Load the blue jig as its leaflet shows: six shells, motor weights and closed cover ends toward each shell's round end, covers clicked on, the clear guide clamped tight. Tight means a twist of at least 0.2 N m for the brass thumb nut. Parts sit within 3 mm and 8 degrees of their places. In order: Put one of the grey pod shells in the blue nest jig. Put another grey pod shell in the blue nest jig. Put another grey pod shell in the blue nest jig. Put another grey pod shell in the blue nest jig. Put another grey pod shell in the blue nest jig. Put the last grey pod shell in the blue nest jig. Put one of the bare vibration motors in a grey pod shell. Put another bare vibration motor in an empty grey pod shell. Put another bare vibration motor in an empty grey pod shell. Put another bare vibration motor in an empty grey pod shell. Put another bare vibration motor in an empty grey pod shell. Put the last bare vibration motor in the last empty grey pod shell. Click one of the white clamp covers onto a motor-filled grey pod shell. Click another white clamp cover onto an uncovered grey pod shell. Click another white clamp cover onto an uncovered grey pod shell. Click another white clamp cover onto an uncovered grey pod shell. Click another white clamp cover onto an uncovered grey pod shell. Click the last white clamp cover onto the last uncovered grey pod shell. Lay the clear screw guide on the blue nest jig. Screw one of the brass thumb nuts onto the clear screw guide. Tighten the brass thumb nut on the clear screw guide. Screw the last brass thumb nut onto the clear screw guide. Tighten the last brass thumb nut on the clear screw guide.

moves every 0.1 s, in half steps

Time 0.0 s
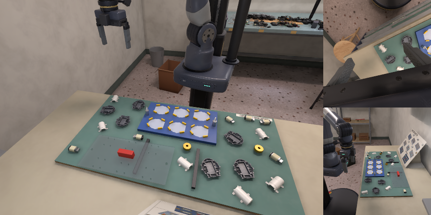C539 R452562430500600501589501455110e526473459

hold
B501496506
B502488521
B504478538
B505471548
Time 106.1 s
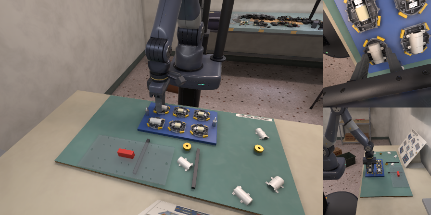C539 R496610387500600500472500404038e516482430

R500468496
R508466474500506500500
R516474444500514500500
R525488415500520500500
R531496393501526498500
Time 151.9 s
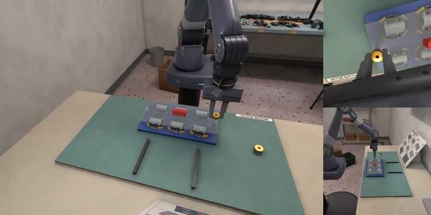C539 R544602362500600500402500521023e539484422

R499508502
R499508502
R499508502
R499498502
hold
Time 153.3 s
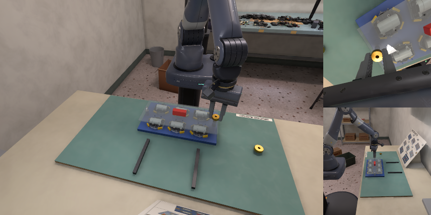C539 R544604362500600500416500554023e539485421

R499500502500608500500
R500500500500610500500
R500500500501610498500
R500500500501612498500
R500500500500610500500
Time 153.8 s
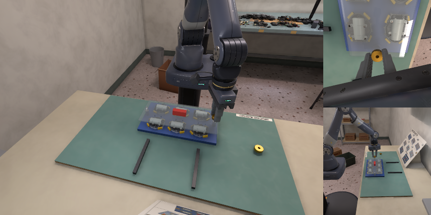C539 R544604362500600500505500600023e539485421

R498500499500610500500
R499500497501610498500
R499500497500612500500
R499500497500610500500
R499500497498610499500
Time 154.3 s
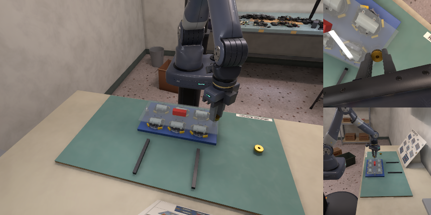C539 R544604362500600501589500546023e539485421

R498500496498614499500
R498500496500610500500
R498500496500612500500
R498500496498610499500
R498500496498610499500
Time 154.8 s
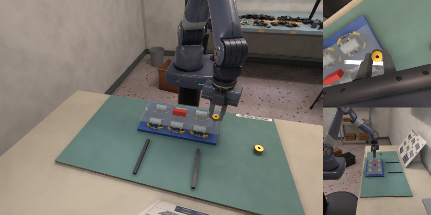C539 R544604362500600501583500444023e539485421

R495500497500610500500
R495500497500610500500
R495500497499610502500
R495500497499612502500
R494500499500614500500
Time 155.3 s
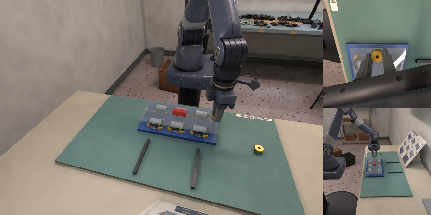C539 R544604362500600500491500400023e539485421

R496500500500612500500
R496500500502610501500
R496500500502612501500
R496500500500602500500
R496500500500562500500
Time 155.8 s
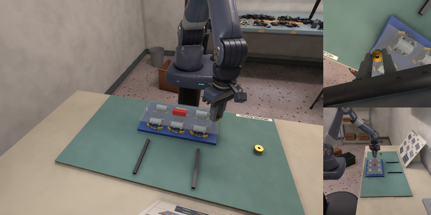C539 R544604362500600500410500457023e539485421

R496500500500522500500
hold
hold
R499498502500500500500
hold
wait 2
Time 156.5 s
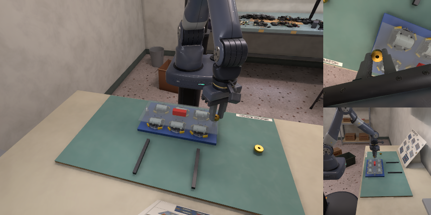C539 R544604362500600500406500466023e539485421

R497500501500476500511
R497500501500448500500
R497500501499420502500
R499498502499402502500
R499498502500394500500
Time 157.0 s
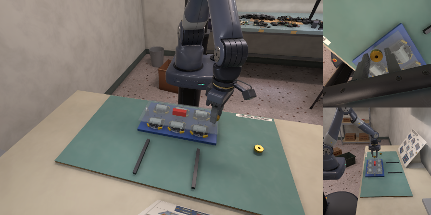C539 R544604362499600500447500415034e539485421

R499498502500392500500
R499500502500390500500
R499498502500390500500
R499498502498390499500
R499498502498390499500
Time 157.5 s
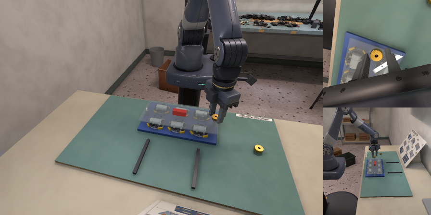C539 R544604362500600500547500412034e539485421

R499500502500390500500
R499500502500390500500
R499500502500392500500
R499498502499390502500
R499498502499390502500
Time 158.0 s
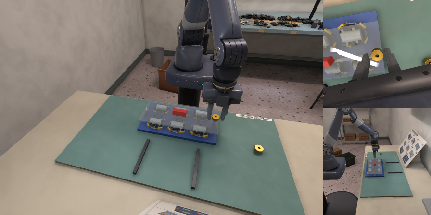C539 R544604362500600500600500496034e539485421

R499498502500390500500
R499500502500390500500
R499500502500392500500
R499498502500392500500
R499498502498390499500
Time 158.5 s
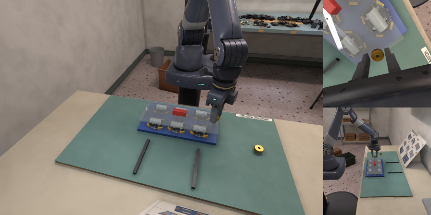C539 R544604362500600500554500584034e539485421

R499498502498388499500
R497498501500390500500
R497498501499390502500
R499500502499388502500
R501500503500392500500
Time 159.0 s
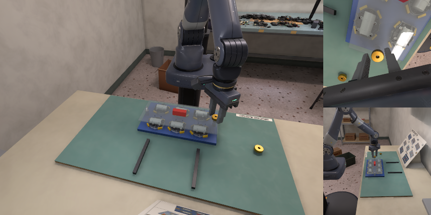C539 R544604362500600500453500588034e539485421

R499500502500390500500
R497498501498392499500
R499498502498398499500
R499498502500436500500
R500498500500480500500
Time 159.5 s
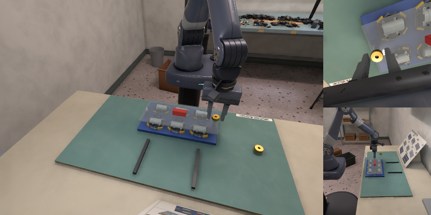C539 R544604362500600500404500528034e539485421

hold
R499500502
R499500502500504500478
R498498503500522500500
R500498504500548500500
R500498504500576500500
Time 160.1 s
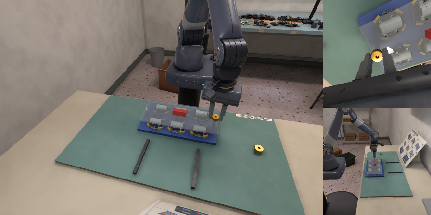C539 R544604362500600500410500544024e539485421

R498498503500600500500
R498498503500610500500
R499498502500610500500
R499498502501610498500
R499498502501610498500
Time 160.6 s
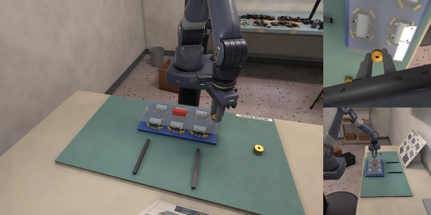C539 R544604362500600500489500599023e539485421

R499498502500610500500
R499498502500608500500
R499498502501610498500
R499498502501610498500
R500498500501610498500
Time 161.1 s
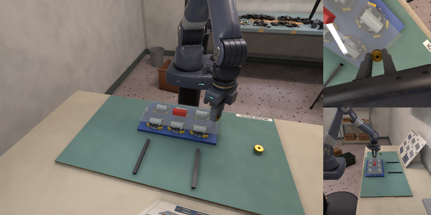C539 R544604362500600500580500559023e539485421

R500498500501610498500
R500498500501610498500
R498498499501610498500
R497498501501610498500
R497498501500608500500
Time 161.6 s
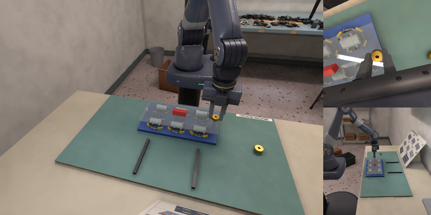C539 R544604362500600500591500459023e539485421

R497498501500608500500
R497498501500610500500
R497498501500612500500
R497498501500612500500
R497498501500610500500
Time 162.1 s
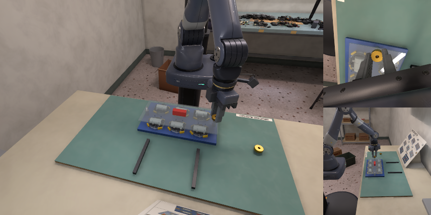C539 R544604362500600500521500402023e539485421

R497498501500610500500
R496498502500612500500
R496498502500612500500
R496498502501608498500
R496498502501602498500
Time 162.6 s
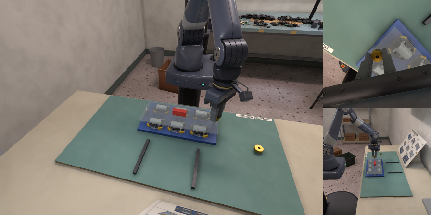C539 R544604362500600500419500441023e539485421

R496498502500564500500
hold
hold
R498498503500500500500
hold
R498498503500496500511
